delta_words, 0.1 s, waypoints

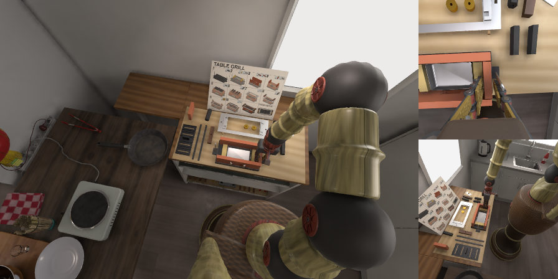R 271 959 323, 1 100 -1, 98 -1 -19, 26. Base. Camera 1048, 0 91 41, 100 0 0

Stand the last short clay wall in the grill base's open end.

R up 15 tipaway 0 B500501500
